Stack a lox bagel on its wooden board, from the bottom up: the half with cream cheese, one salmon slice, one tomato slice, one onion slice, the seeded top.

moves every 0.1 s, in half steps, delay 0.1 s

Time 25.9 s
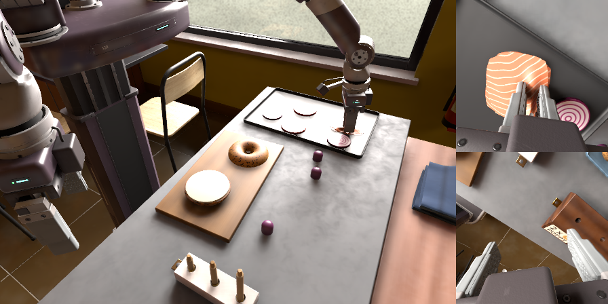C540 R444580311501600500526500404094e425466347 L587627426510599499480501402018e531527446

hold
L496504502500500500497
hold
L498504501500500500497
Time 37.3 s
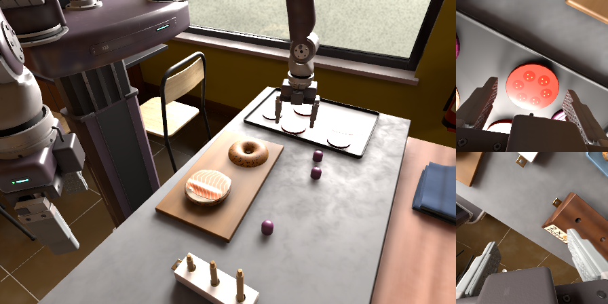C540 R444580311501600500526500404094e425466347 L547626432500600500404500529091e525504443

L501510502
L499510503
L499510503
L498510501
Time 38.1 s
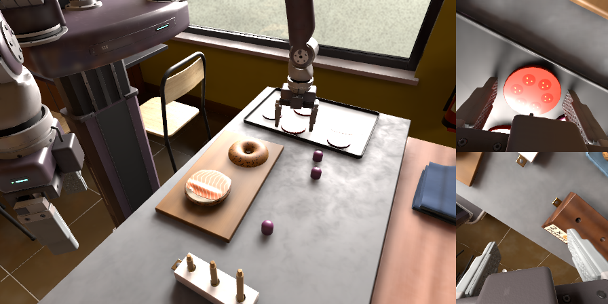C540 R444580311501600500526500404094e425466347 L547629432500600500404500529091e525507443

hold
hold
hold
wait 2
L498498501500500500486
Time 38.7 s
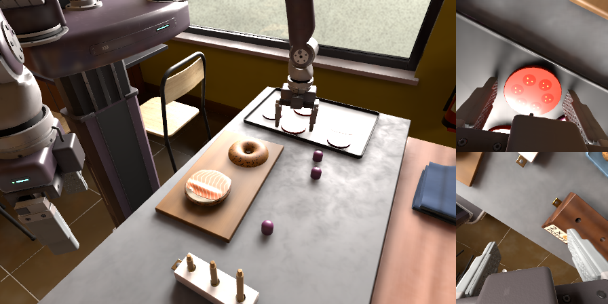C540 R444580311501600500526500404094e425466347 L548629432500600500404500529091e525507443

hold
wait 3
L501498502
hold
hold
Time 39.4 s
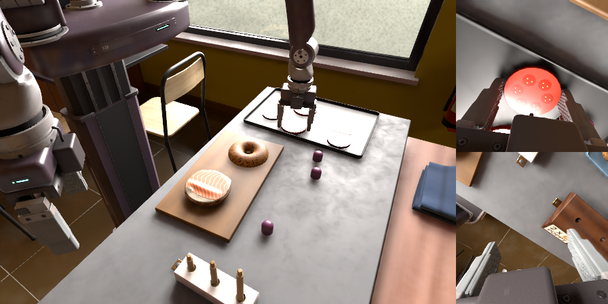C540 R444580311501600500526500404094e425466347 L548629432500600500404500529077e525507443

hold
L498498501500500500497
hold
hold
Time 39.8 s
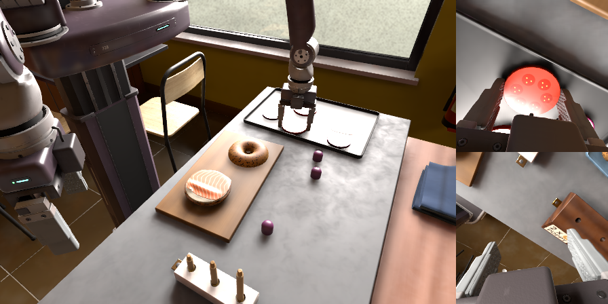C540 R444580311501600500526500404094e425466347 L548629432500600500404500529075e525507443

L498498501500500500497
hold
hold
L498486501
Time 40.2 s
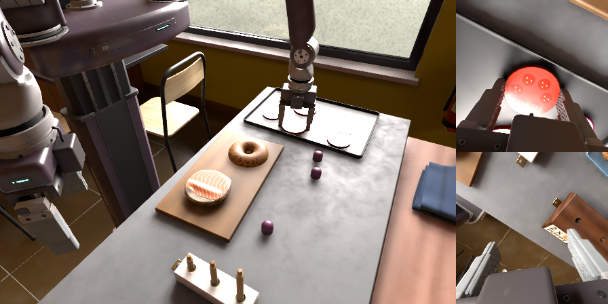C540 R444580311501600500526500404094e425466347 L548629432500600500404500529072e525507443

L498462501
L488442491
L472428474
L452438453500498500500
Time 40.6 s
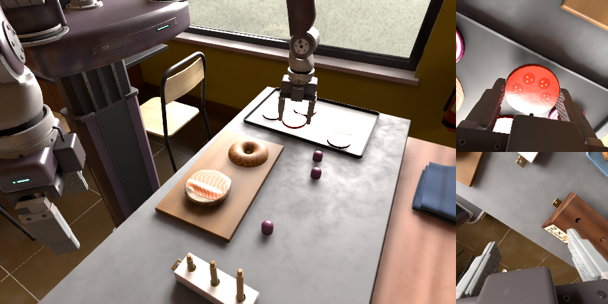C540 R444580311501600500526500404094e425466347 L545618430500600500404500529072e522497441

L437464434
L427486424500498500500
L422496420
L420500420499498503500
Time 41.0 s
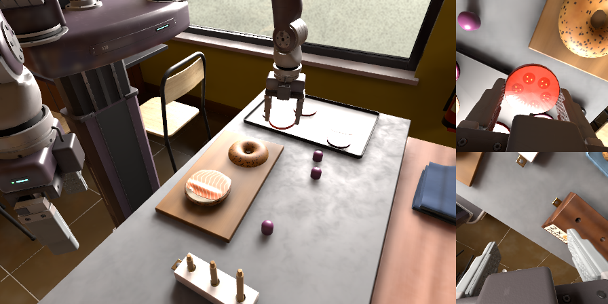C540 R444580311501600500526500404094e425466347 L531614415501600500404501527072e512491430

L420500420499496503500
L422500419
L422500419498498501500
L420500420498498501500
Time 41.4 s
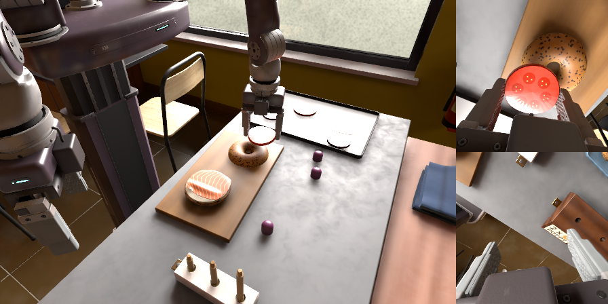C540 R444580311501600500526500404094e425466347 L515614398501600501403501525072e500492418

L420500420
L420500420498498501500
L422498419498496501500
L424500423
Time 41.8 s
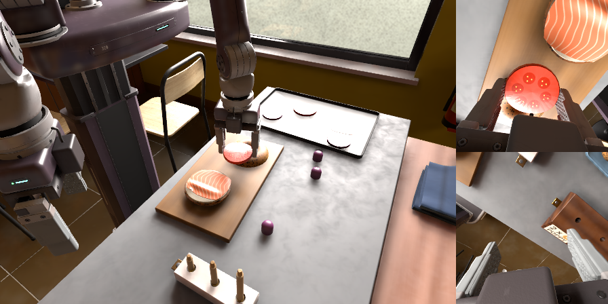C540 R444580311501600500526500404094e425466347 L499614381501600500403501523072e486494408

L430502426498498501500
L439508438498498501500
L451516452498498501500
L469522469498498501500
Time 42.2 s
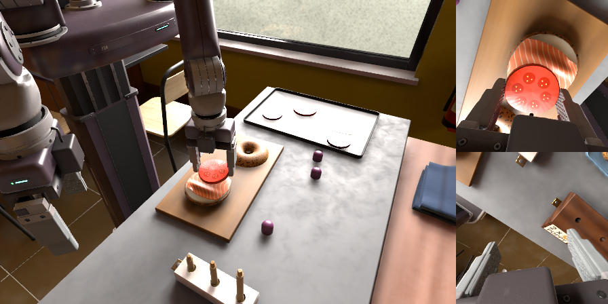C540 R444580311501600500526500404094e425466347 L486615367501600500402501522072e476499402

L484526484498498501500
L492522493498498501500
hold
hold
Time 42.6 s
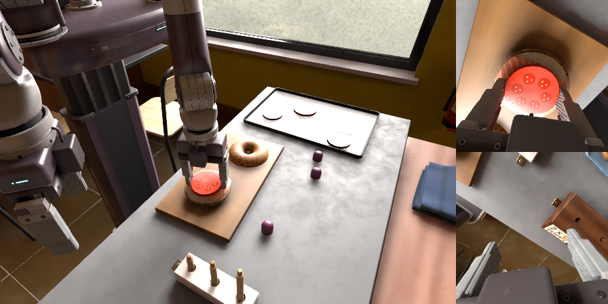C540 R444580311501600500526500404094e425466347 L484620365501600500402501520072e475503401

hold
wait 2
L502500504
hold
L500498504
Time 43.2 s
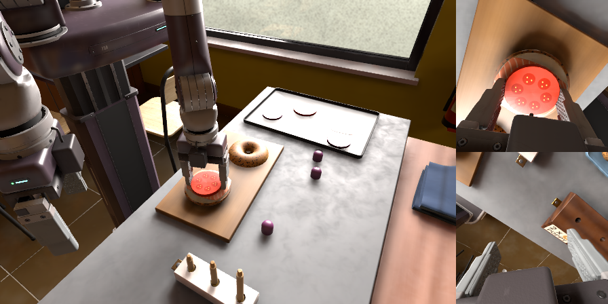C540 R444580311501600500526500404094e425466347 L484620365501600500402501520072e475504401

hold
hold
L499498503500500500519
L500496504
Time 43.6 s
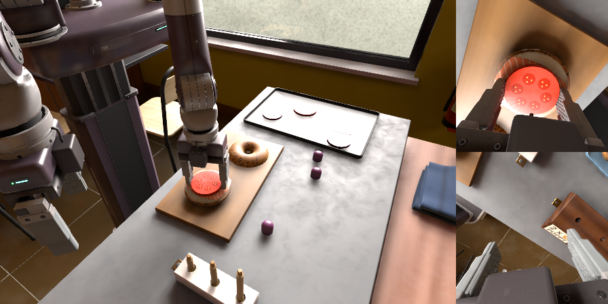C540 R444580311501600500526500404094e425466347 L484620365501600500402501520072e475504401

L506484515
L516470530
L531470553498502501500
L543482579501504502500
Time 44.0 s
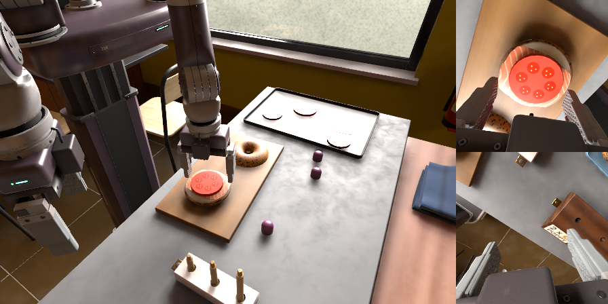C540 R444580311501600500526500404094e425466347 L487616371500600499402500521091e478498403

L551492593501508502500
L553496597500510500496
L554498598500510500500
L554500598502510499500
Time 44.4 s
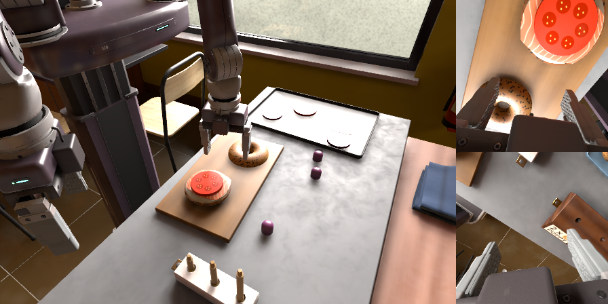C540 R444580311501600500526500404094e425466347 L498615390499600499404499527087e488492411

L554500598502510499500
L554500598502510499500
L555498597501510497500
L555498597499512498497
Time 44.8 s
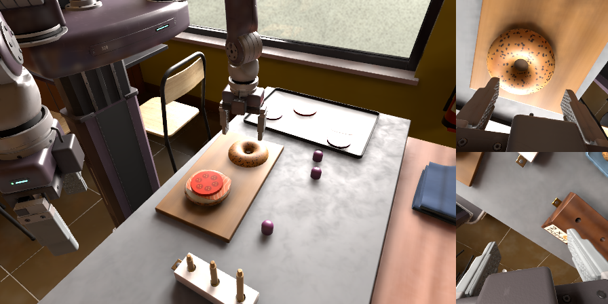C540 R444580311501600500526500404094e425466347 L510615409500600500406500534087e500490422

L554500598500512500500
L554500598500510500500
Re501500497 L554500598500510500500e552502579
L554500596500510500500e546502584
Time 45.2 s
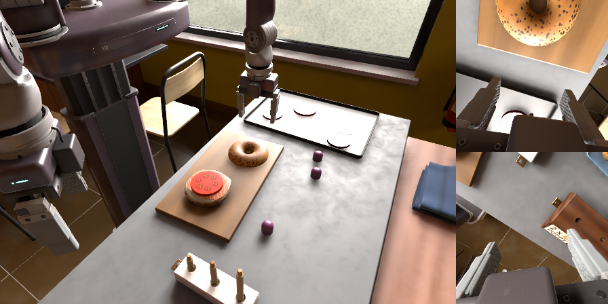C540 R444580311501600500526500404094e425466347 L521615429500600500409500541084e512489435

Re504502498 L555504593501510502500e538508586
L553510589501510502500e536514583
Re504500498 L544526572500510500500e529530566
L531542553499510498500e526544547
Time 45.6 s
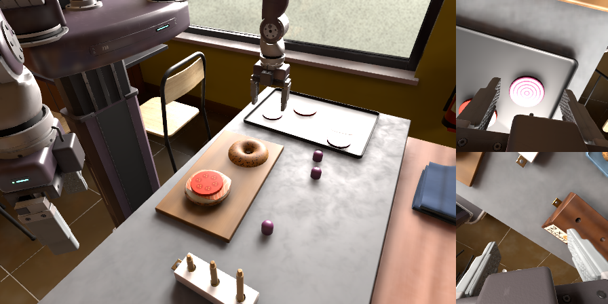C540 R444580311501600500526500404094e425466347 L530617446500600500412500547084e519491448

Re503502501 L518544529500510500500e514548526
Re504502498 L510536510500508500500e507538512
L504518503e503522505
Le502508504
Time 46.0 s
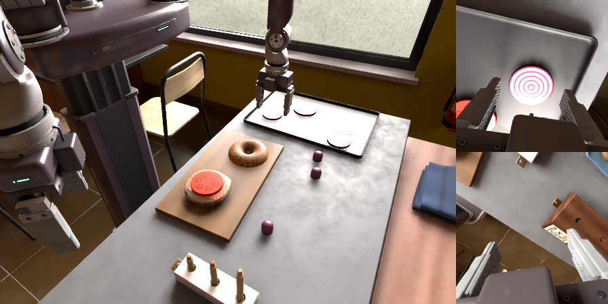C540 R444580311501600500526500404094e426466346 L533626451499600500415499553084e523500454

hold
hold
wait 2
L497500499
hold
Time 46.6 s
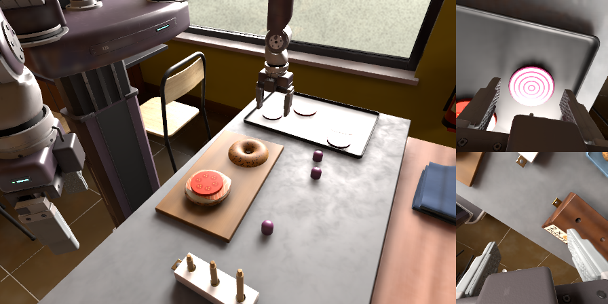C540 R444580311501600500526500404094e426466346 L533626451500600500415500553084e523500454

hold
hold
L499500503
L499504503
L499508503
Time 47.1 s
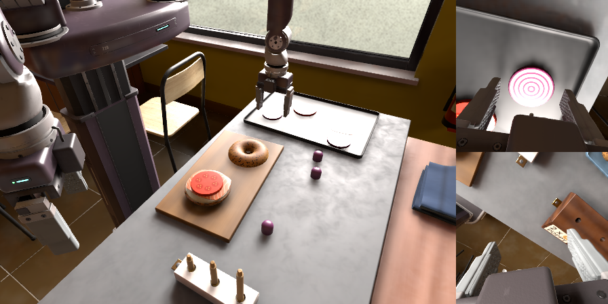C540 R444580311501600500526500404094e426466346 L533626451500600500415500553084e523501454

L499510503
L498510501
L498510501
L498510501
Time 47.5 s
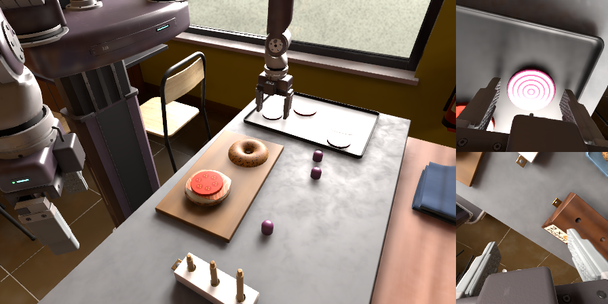C540 R444580311501600500526500404094e426466346 L533629451500600500415500553084e524503454

L498510501
L498498501
hold
hold
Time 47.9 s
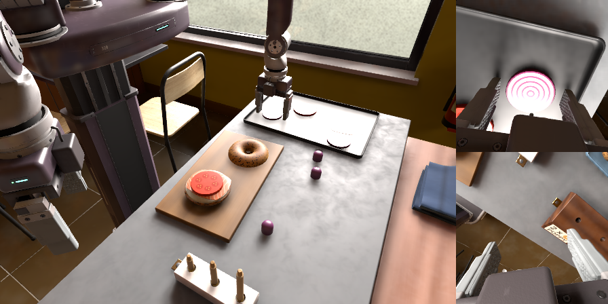C540 R444580311501600500526500404094e426466346 L533629451500600500415500553084e524503454

hold
hold
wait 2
L498498501500500500483
hold
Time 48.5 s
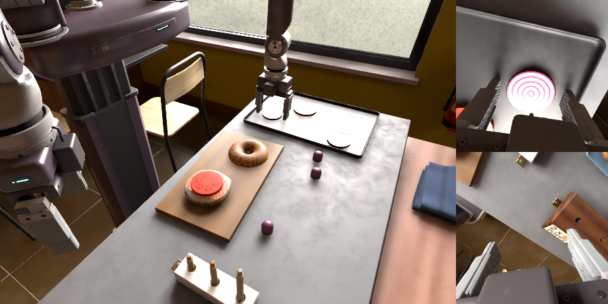C540 R444580311501600500526500404094e426466346 L533629451500600500415500553084e524503454

hold
L499498503
hold
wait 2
L498498501500500500497
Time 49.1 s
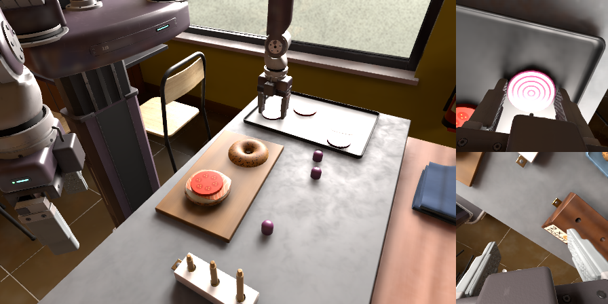C540 R444580311501600500526500404094e426466346 L533629451500600500415500553067e524503454

L498494501500500500496
L498476501
L499452498
L492428486e472434495
